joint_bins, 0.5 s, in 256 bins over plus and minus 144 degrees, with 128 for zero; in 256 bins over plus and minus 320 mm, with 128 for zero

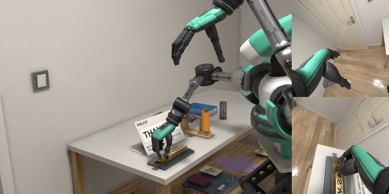R joints 98 49 -104 119 54 -54 57, 479 -69 47, 0 0 -100, 90 44 0, 2, tips 13 34 125, 16 58 125, 6 44 74, -10 40 66, -21 39 59. L joints 145 66 -74 91 95 -115 26, 376 357 511, 1 0 -100, -100 0 -1, 96, tips 15 12 123, 21 -106 124, 4 -106 125, -13 -107 122, -28 -104 102. Torso joints 245. Base. Camera 479 1274 652, 4 -97 -25, -100 -3 -4

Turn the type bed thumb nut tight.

124 113 132 121 128 94 172 0 129 129 128 128 128 128 128 128 128 128 128 128 128 128 128 128 128 128 128 128 128 128 255 128 128 128 128 128 128 128 128 128 128 128 128 128 128 128 128 128 128 128
